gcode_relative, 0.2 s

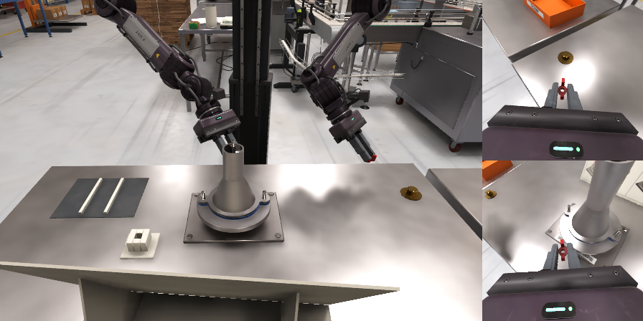R 420 25 873, 47 56 -68, 77 -64 0, 17. L 304 379 846, 39 63 -68, 85 -53 0, 17. Base. Camera 1079 142 1296, -83 -13 -54, -15 99 0

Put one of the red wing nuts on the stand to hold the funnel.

T1 G91 G1 X32.1 Y-33.7 Z11.7 A-0.1 B0.2 C-6.7 S0.0
T2 G91 G1 X0.5 Y0.3 Z6.9 A0.0 B0.0 C0.0 S0.1
